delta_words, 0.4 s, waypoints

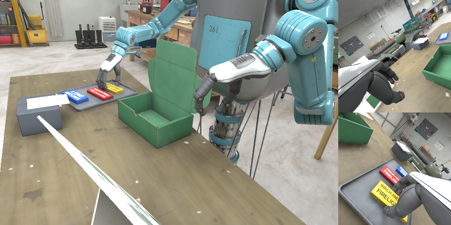R -228 383 956, 0 100 0, -64 0 -77, 44, tips 15 17 125, 21 76 126, 4 77 126. L 106 225 468, -22 97 11, 93 17 33, 34, tips 15 -23 124, 21 -71 126, 4 -72 125. Base. Camera 404, 3 46 89, 100 -6 0

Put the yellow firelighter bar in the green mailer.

R right 0 close 18t501514498i500489498m500496499 L right 0 open 1t500500500i500500500m500500500 B500501500
